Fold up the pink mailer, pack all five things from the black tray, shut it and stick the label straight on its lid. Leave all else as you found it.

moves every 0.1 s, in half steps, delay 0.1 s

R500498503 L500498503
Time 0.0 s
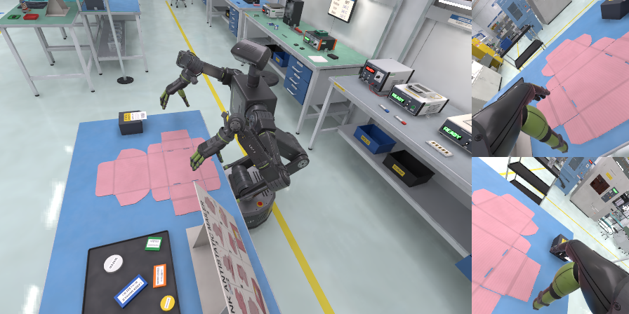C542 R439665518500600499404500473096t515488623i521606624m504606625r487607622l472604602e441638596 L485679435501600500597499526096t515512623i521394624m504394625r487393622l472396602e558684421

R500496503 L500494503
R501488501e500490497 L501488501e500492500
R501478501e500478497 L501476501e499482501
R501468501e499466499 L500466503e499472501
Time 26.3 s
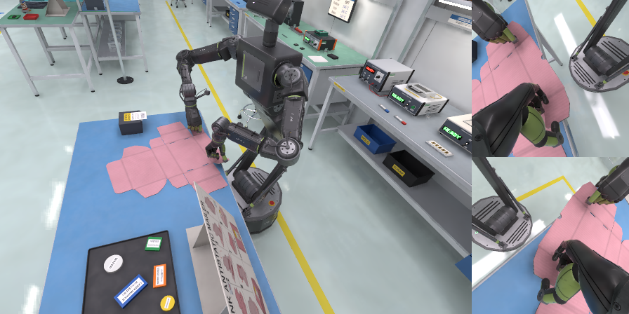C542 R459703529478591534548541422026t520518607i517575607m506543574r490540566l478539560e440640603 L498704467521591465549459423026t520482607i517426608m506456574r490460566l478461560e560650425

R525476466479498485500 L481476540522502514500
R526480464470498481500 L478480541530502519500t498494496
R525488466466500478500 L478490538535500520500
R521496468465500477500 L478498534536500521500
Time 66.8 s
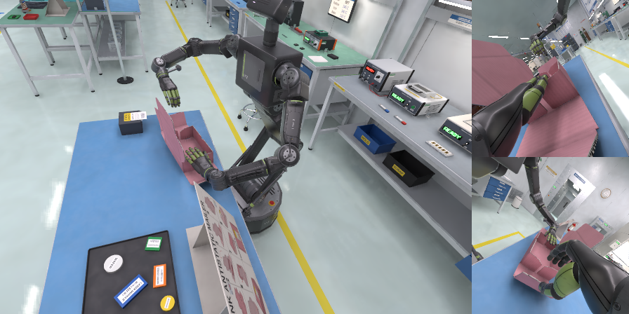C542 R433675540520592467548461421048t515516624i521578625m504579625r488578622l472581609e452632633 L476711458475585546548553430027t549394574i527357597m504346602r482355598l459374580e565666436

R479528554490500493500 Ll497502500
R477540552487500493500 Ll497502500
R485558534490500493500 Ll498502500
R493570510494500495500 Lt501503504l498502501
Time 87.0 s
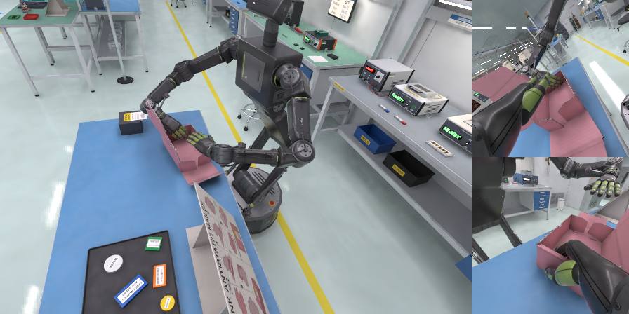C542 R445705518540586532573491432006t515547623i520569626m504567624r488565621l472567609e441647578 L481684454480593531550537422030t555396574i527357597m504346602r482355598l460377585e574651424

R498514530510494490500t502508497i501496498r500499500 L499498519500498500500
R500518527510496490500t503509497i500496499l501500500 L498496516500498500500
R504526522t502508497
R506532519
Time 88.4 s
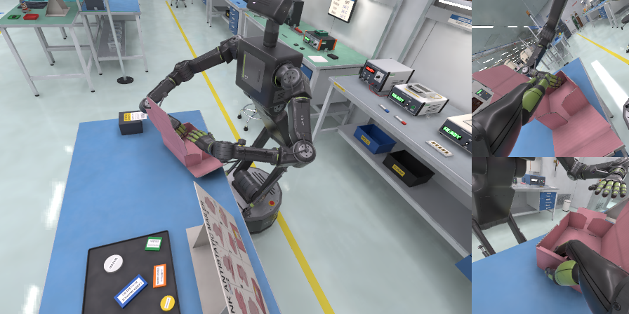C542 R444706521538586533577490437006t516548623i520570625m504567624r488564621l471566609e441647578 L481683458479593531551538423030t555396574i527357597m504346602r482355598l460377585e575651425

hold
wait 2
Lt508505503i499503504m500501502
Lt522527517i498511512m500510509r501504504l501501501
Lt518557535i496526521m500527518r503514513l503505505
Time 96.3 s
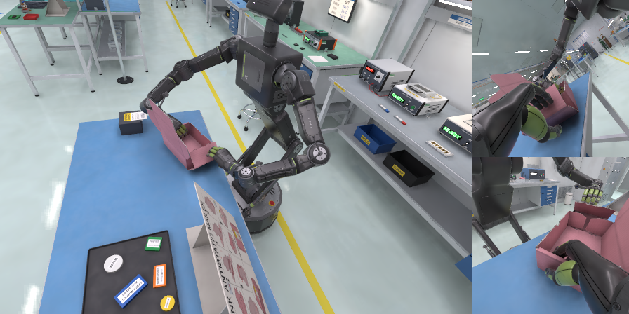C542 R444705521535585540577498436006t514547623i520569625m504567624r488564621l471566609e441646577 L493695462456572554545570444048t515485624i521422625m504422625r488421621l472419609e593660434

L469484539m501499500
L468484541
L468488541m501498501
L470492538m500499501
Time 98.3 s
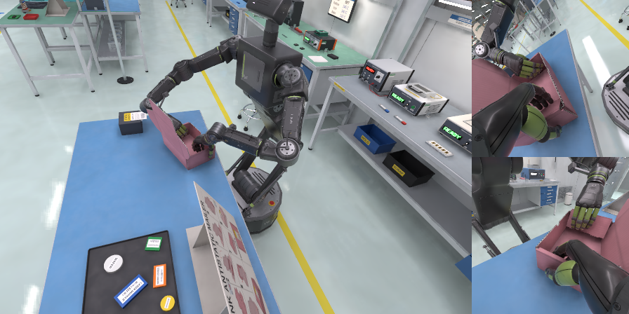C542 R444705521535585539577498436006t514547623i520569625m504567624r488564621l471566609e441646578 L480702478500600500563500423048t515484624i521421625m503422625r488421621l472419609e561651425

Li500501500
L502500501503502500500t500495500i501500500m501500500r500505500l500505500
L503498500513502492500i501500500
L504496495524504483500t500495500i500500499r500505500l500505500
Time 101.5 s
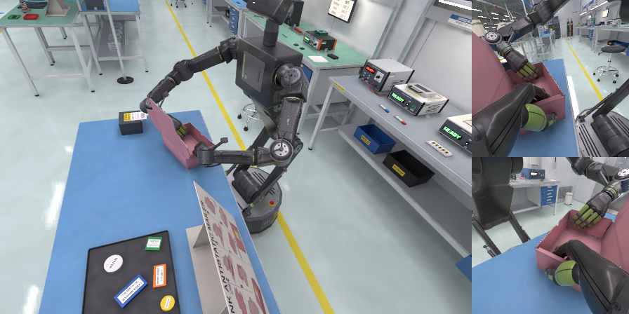C542 R444705521535585540577498436006t514547623i520569625m504567624r488564621l471566609e441646577 L485702475530585543560518422015t516457623i521428625m504426625r488425621l472426609e556654428

Lr500504499l501501500
R505512514 Lr500505499
R505496511 L496502502l500502500
R504482508e496490495 L498508503
R504482505 L499514502
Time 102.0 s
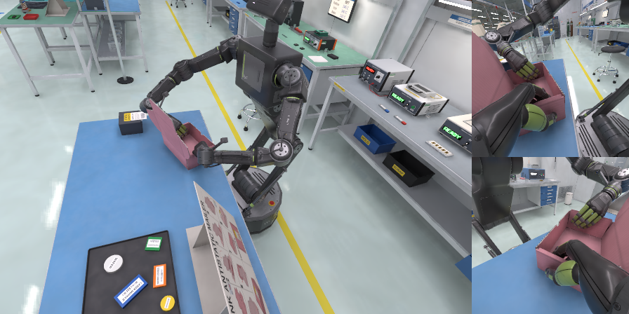C542 R444704522536584541577499436006t514547623i520569625m504567624r488564621l472567609e440645578 L485703476529585543560519422014t517457623i521428625m504427625r487427621l473427609e556655429

R503488502 L500518500l501500500
R504494501 L502522501t500474486
R503496500 L500528503t502472484r500504500l500499500
Rt503509497 L500532503
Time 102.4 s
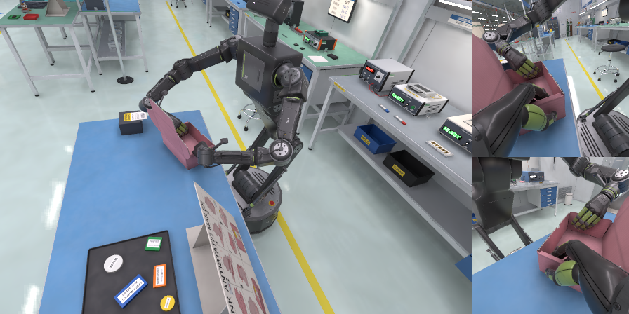C542 R445702522538582543576499435006t514546623i520568625m504567624r488564621l472567609e440644577 L485703475528586542559519422012t518455622i521429624m504428624r488428621l473427609e556655429

L500534503t501473485i499513497r500504500
L502536504r500501500
L502536504r500498500l500501500
Lr500497500
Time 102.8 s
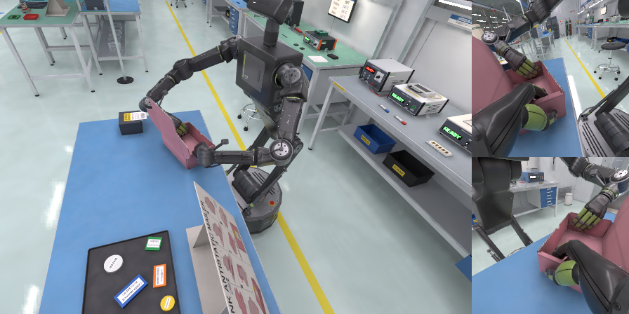C542 R445702522538582543576499435006t514546623i520568625m504567624r488564621l472567609e440644577 L484704475526587541558520421008t521454621i521431624m504431623r488431621l472427609e556655429

Lt499475486
Lr500502500l501499500
Rt503510496 Lr500504499
L503532507
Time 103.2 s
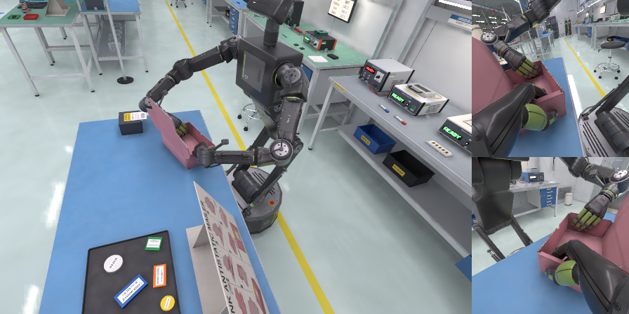C542 R445702522538582543576499435006t514546623i520568625m504567624r488564621l472567609e440644577 L484704475526588540558520421007t522453621i521432624m504431623r488430621l472427609e556655429

L503522507r500499500l500501500
L503512507r500497501
L503500507
L503490507r500500501l501500500
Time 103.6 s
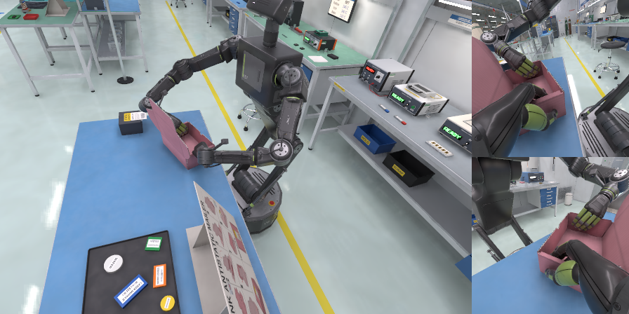C542 R444702522538582543576498435006t514546623i520568625m504567624r488564621l472567609e440644577 L484704475527587541558518421007t520453621i521432624m504432623r488430621l472427609e556655429

L501490506r500501500
hold
L502496504r500498500
Ll500501500
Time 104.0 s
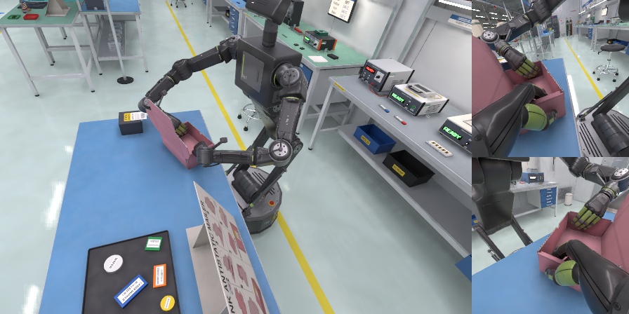C542 R444702522538582543576498435006t514546623i520568625m504567624r488564621l472567609e440644577 L485702475530586542560518422007t520453621i521431624m504431623r488430621l472427609e556655428

Lr500499500
Lr500502499
Lr500503499l500499500
L498502503
L499508502t501476486
L499512502r500499500l500501500
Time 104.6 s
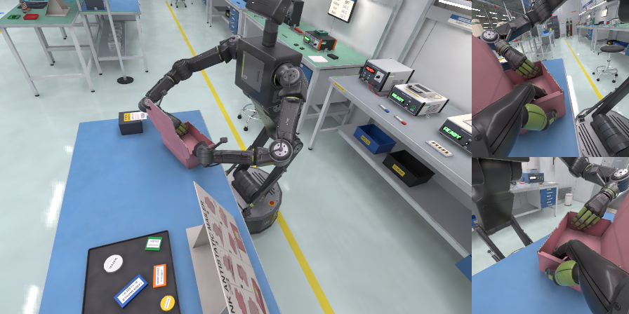C542 R444702522539582543576498435006t514546623i520568625m504567624r488564621l472567609e440644577 L485702475530585542560518422007t520453621i521431624m504431623r488431621l472426609e556655429

L499518502
Rt503510496 L499522502
L499526502t499476487r500501500l501500500
L497528500
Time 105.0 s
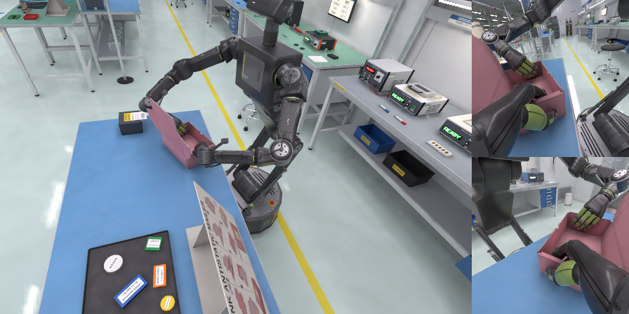C542 R444702522538582543576498435007t514545623i520567625m504567624r488564621l472567609e440644577 L485704476527587542559519422005t521452621i521432624m504432623r488430621l471427609e557655429

Rt504511496i500498499 L497530500
L497530500r500499500
L499532502t498477487l500501500
hold
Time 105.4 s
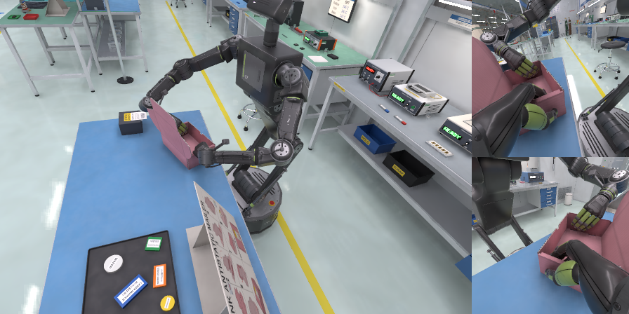C542 R445702522538582543576499435007t514545623i520567625m504567624r488564621l472567609e440644577 L485704475526588541558520421003t522451621i521433624m504433623r488431621l472426609e556656429

Lr500501500
hold
Ri500499500 Lt497478487
Lt497480489i499508498m500499501r500499500
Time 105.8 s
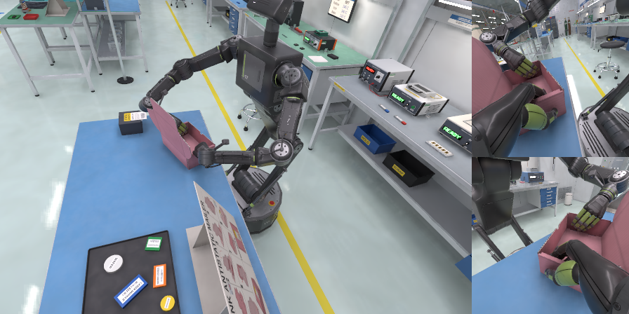C542 R445702522538582543576499435007t514545623i520567625m504567624r488564621l472567609e440644577 L485705475526588540558520421003t523451620i521433624m504433623r488431621l472427609e556656429

Lt496486493i500504499m500497501r500498501
L498530503t495490495i500502499m500496501
L498532503t494493497i500501500m500496501l501500500
L499532502t494494498i500499500
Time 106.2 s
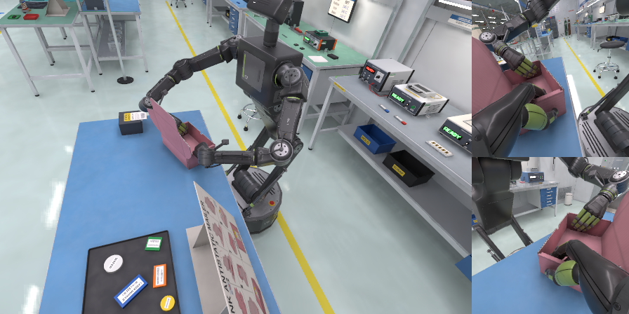C542 R444702522538582543576499435007t514545623i520568625m504567624r488564621l472567609e440644577 L485705475526588540558520421006t523453621i521433624m504430624r488429622l472427609e556656429

L502534501t494494498m500498500
L502536501t495494498i500498500l499500500
Lt495494498i500498500m500499500
Rt504511496 Lr500499500
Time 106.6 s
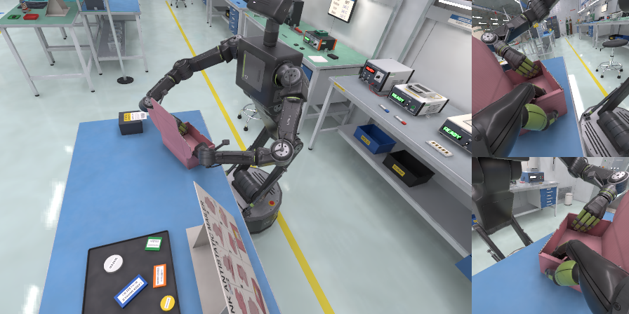C542 R445702522538582543576499435006t514546623i520568625m504567624r488564621l472567609e440644577 L484705476523589540558520421011t521456622i521431624m504427624r488429622l473427609e557656429

Lt495494497m500499500
Lt496494497i500499500
hold
Lt496494498r500501500
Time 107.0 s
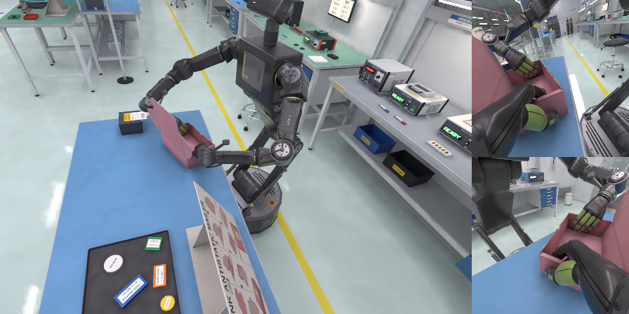C542 R445702523538582543576499435006t515546623i520568625m504567624r488564621l472567609e440644577 L484706476523589540559521422014t520457623i521430624m504426624r487428622l472427609e557656429

hold
hold
R503496502t503514494i500497499 L505512504t497491496i500501500
R505494506t504520490i500493498m500498499l500499500 L504492508t498484493i500505499m500502500
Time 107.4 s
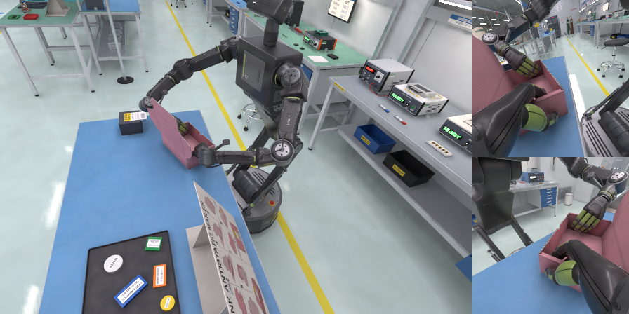C542 R445702523538582543576498435006t515546623i520568625m504567624r488564621l472567609e440644577 L484706476523589540559520422015t519458623i521430624m504426624r488429622l472427609e557656429

R505496506t504521490i500492498m500497499 L501492508t499483492e484496501
Ri500491498r500498499 L501496508t501482492i500505499m500503499r500501500l501501500
Rt504519491 Lm500502500r500502499l501502500
Rl500501500 Lt501482492m500502500
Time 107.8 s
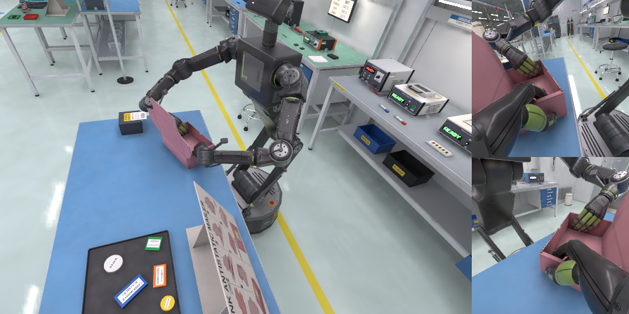C542 R445702523538582543576498435004t515548623i520568625m504567624r488564621l472566609e440644579 L484704476527587542560519422011t516457623i521434623m504428624r488429622l472427609e556655429

Lr500502500
Rr500497499 Lt502481492i500502500m500501500
R503496500 L499500502m500501500
R497490493500506500500 L484494488505504496500i500503500l500501500
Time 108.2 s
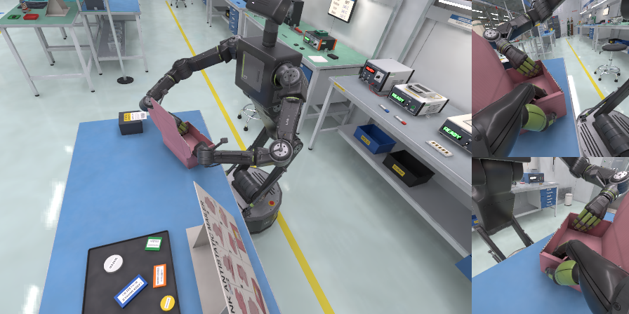C542 R445701523539582543576498435004t515548623i520568625m504567624r487564621l472567609e440644579 L484704476528586542560518422009t516456623i521435624m504430624r488432621l472428609e556655429

R493484485500512500500 L469486475505510496500t502481492m500501500r500501500
R491480481499516502500 L459482468504514498500i499505499m500501500r500502500
R491480481499516502500 L457478467504514498500m500501500l500501500
R492486480499516502500t502520490r501498500l500499500 L459482468501514498500t500482492i500506498
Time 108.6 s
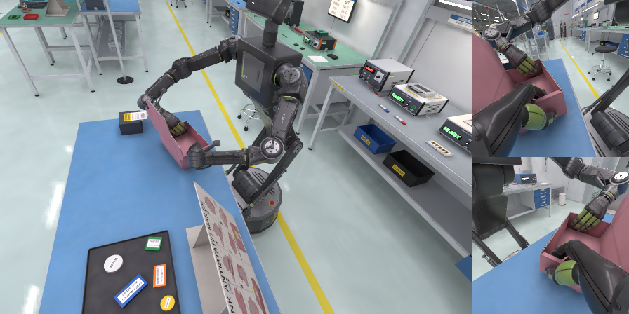C542 R443698520543581539569498427005t516547623i520568625m504567624r487564621l472567609e439643580 L477701469534585540552518417007t517455623i521434624m504432624r488434621l472429609e544653431

R494494481499516502500 L462490470500514500500m500501500
R498496489 L477494484
Rm500497499r500498499l501500500 Lm500501500l501501500
hold
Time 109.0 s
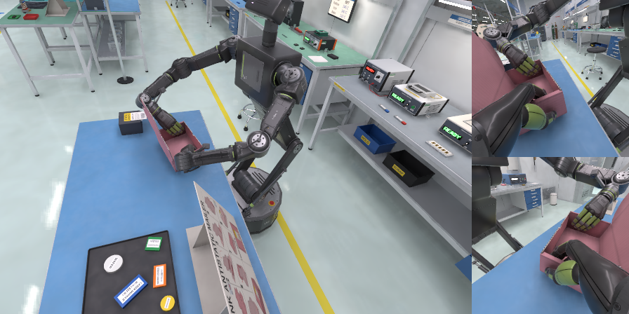C542 R441698518546581536564498423004t515548623i520568625m504567624r488564622l472566609e439643579 L472701464538585538547518413006t517454623i521434624m504433624r488434621l472429609e535650435

hold
Li499507498 B503502497
R502496497 L498496503 B512507491
B524514484
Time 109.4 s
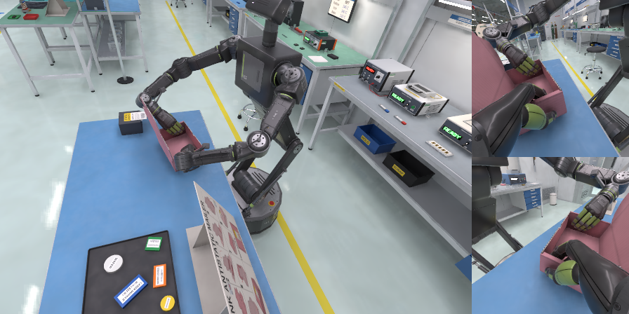C542 R440698518546582535563498422004t515548623i520568625m504567624r488564621l473566609e439643578 L471700464538585537545517413006t517454623i521434624m504433624r488434621l473430609e532650433

B535521477
B542525472
B544525471
Ll499500500 B540523475
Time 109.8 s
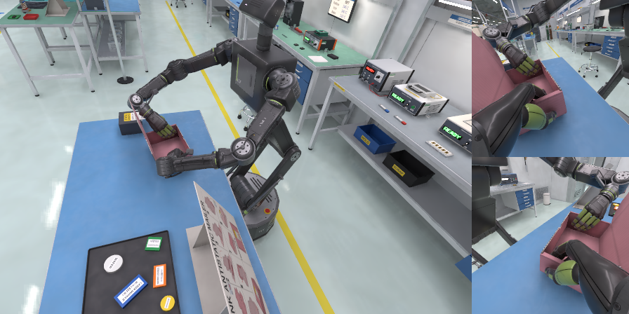C542 R429698508549581532556499417004t515548623i520568625m504567624r488564621l473566609e433643569 L455701451541585534539518410006t517454623i520434624m504433624r488434621l473430609e514650418

B531519480
B519511487
Ll501501500
hold
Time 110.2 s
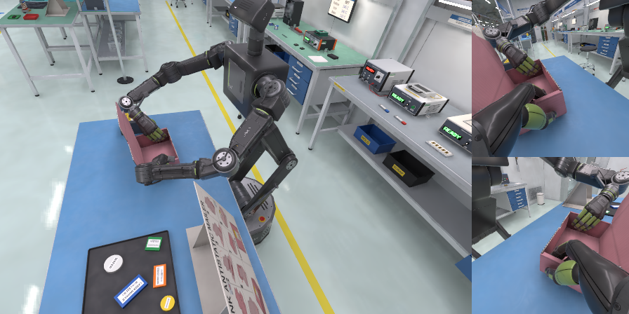C542 R422698503550581530553499415004t515548623i520568625m504567624r488564621l473566609e429643566 L446701446542585532535518408006t517454623i520434624m504433624r488434621l471430609e505650409

hold
hold
Lt500482492
hold
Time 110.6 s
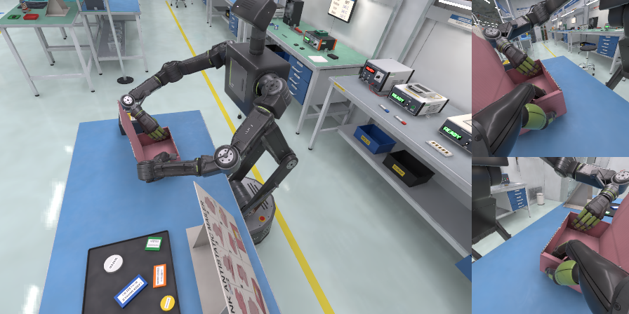C542 R423698504550582530553498415004t515548623i520568625m504567624r488564621l473566609e429643565 L447700447542585532535518408006t516454623i520434624m504433624r488434621l472431609e505650410

hold
hold
Ll499500500
hold
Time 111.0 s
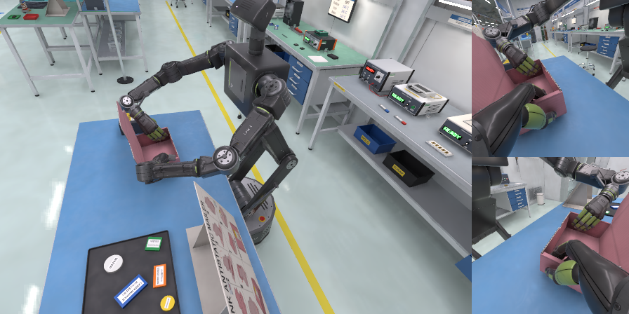C542 R423698504550582530553499415004t515548623i520568625m504567624r488564621l473566609e429643565 L447700447542585532535518408006t516454623i520434624m504433624r488434621l472431609e505650409

R502498496 L498498504
R500502491496500507500 L492506502504498502500l501500500
R501508489494500511500t501520490i500493499m500496499r500497499 L490514501
R502512492 L494518503
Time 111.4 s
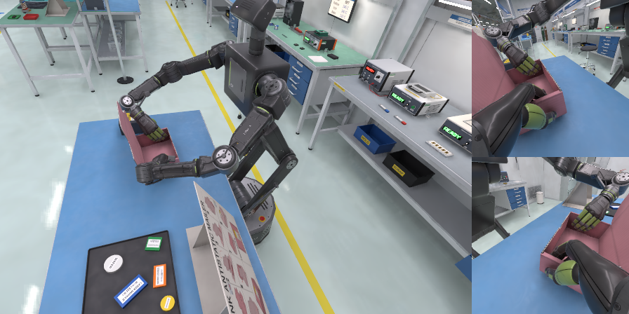C542 R422699503547584528553499415004t515547623i520568625m504566624r488564621l473566609e429643566 L445702446542585533535519408006t516455623i520435624m504433624r488434621l472430609e503651411

R504514493498500504500 L498516504l500501500
Rr501498500 L498514504
L499510502t500480491
Ll499500500
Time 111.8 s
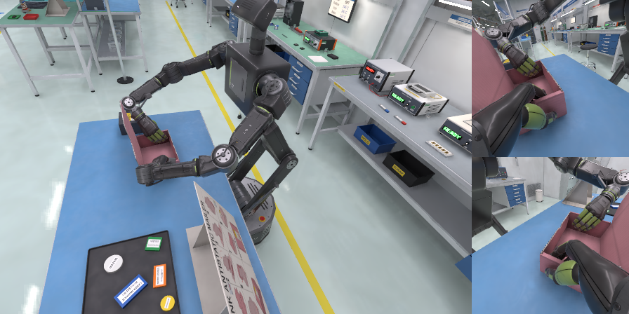C542 R422702503546584528553500415004t515547623i520567625m504566624r488563621l473566609e430644565 L445704446539586532534519408006t516455624i520435624m504433624r488434621l472431609e503651412

Rr500499500
Rt501514494i500496499m500498499 L500504504t500487494i500503499
R505494496t500503499i500499500m500499500r500499500 L500498504t500497499i500501500l501500500
R505492498t500499500i500502500m500502500r500501500l500502500 L502492505t500501500i500498500m500498500r500498500l501499500
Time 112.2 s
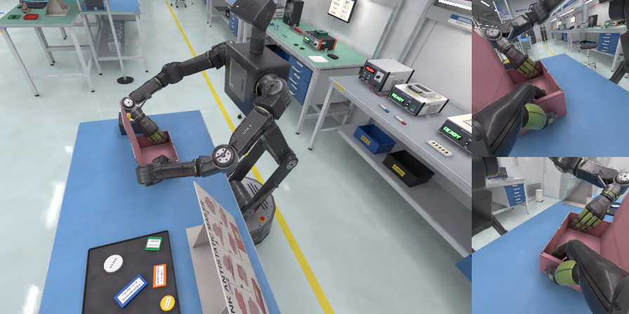C542 R422702503546584528553499415005t515546623i520568625m504566624r488563622l473566609e429644565 L445704446539586532534519408008t516457624i520435624m504433624r488434621l472430609e503651412

Rt500497500i500504500m500504500r500504500l500504500 Lt500503500i500496500m500496500r500496500l500496500
R504492500498500504500t500491500i500507500m500507500r500505500l500507500 L503490504501498498500t500507499i500492500m500493500r500493500l500494500
R506484501495502509500t501476500i500512500m500512501r500511500l500511500 L504476502494496508500t499523499i500488501m500489501r500490500l499491500
R505474503492504514500t501473500i500507500m500508501r500508500l500507500 L505460503486496517500t499524499i500492501m500493501r500495500l500492500
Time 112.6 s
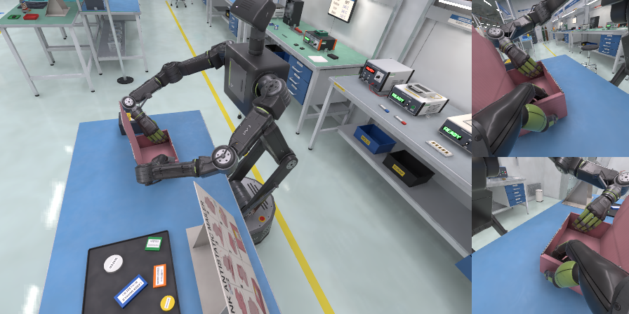C542 R422700503544586526552499415023t515536624i520575625m504573624r488569622l473573609e429643568 L444701447538587532535518408025t516466624i520427624m504426624r488427622l472424609e505651409

R505466503490506519500t500483500i500501500m500502501 L508448502480494521500t499516500i501498501m500499501l500498500
R505462503488506523500t500494500m500497500 L507442504478494524500t500504501i501503501m500504501l501502500
R505460503488506523500i501496500m500497500 L505442503477494526500t500499501
R504460505488508523500 L505442503477494526500i500501500m500502500l500502500e533466463
